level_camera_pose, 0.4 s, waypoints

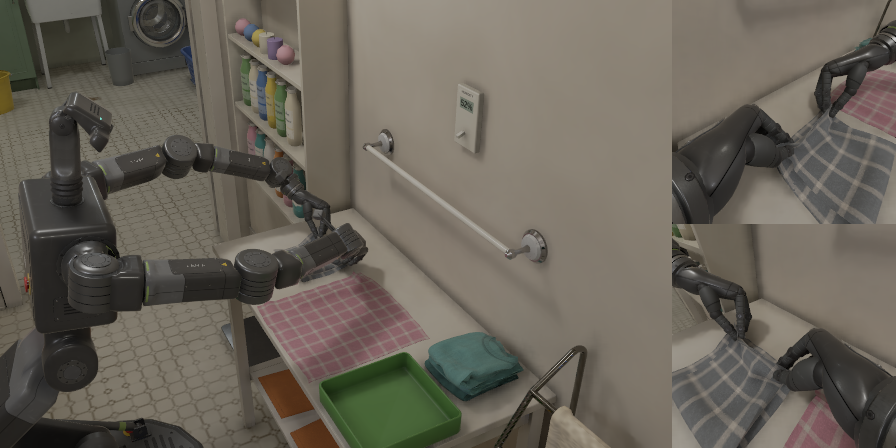R -20 1060 1645, -39 83 40, 63 -7 77, 0, tips 17 39 125, 21 51 126, 9 51 127, -13 46 121, -28 49 109. L -76 1059 1758, 8 83 -55, -100 8 -3, 0, tips 16 -40 125, 22 -52 126, 3 -46 125, -13 -47 121, -27 -49 109. Base. Camera 1841, -1 50 86, 100 2 0
R495765661461583540563493577000t500500500i500500500m500500500r500500500l500500500 L481765689508583445400508497000t500500500i500500500m500500500r500500500l500500500 B500500500

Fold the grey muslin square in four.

R496766661461583540563493577000t502534484i497480491m496487494 L481765690508583445400508497000t503468483i496521490m502507495r500499500
